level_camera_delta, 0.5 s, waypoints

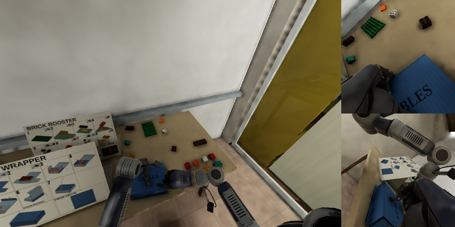R -18 614 226, -60 77 23, -80 -55 -23, 42, tips 16 9 125, 15 90 125, 6 44 75, -10 40 66, -21 39 60. L -131 642 287, 10 98 -18, 9 -19 -98, 65, tips 31 5 125, 16 -106 124, 6 -44 75, -10 -40 66, -21 -39 60. Base. Camera 1444, 0 61 79, 100 0 0

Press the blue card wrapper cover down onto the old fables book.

R511503510473527487506t499494500i500500500r500500500l500500500 L500508500502499502486t490494502i500501500m500500500r500500500l500500500 B500500500
